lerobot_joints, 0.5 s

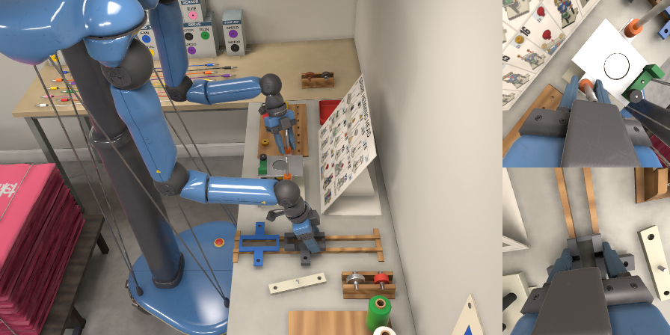R joints 3 -3 90 1 -67 -3, 490 -233 32, 34 0 -94, 0 -100 0, 60. L joints -8 -11 112 20 -85 -51, 411 93 117, 21 -37 -91, -86 -50 1, 32. Torso joints 755. Base. Camera 453 -1087 1175, -10 71 -69, 99 6 -9
{"right_j1.pos": 3.0, "right_j2.pos": -2.7, "right_j3.pos": 90.0, "right_j4.pos": 1.1, "right_j5.pos": -67.4, "right_j6.pos": -3.4, "right_grip.pos": 64, "left_j1.pos": -8.1, "left_j2.pos": -10.8, "left_j3.pos": 111.7, "left_j4.pos": 19.6, "left_j5.pos": -85.3, "left_j6.pos": -50.5, "left_grip.pos": 34, "t1.pos": 754.9, "forward.pos": 0.0, "left.pos": 0.0, "turn_left.pos": 0.0}

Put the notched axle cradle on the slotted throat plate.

{"right_j1.pos": 1.1, "right_j2.pos": -9.0, "right_j3.pos": 102.4, "right_j4.pos": 0.6, "right_j5.pos": -63.6, "right_j6.pos": -1.5, "right_grip.pos": 51, "left_j1.pos": -7.8, "left_j2.pos": -10.3, "left_j3.pos": 122.5, "left_j4.pos": 18.3, "left_j5.pos": -95.4, "left_j6.pos": -44.9, "left_grip.pos": 34, "t1.pos": 755.2, "forward.pos": 0.2, "left.pos": 0.0, "turn_left.pos": 0.0}
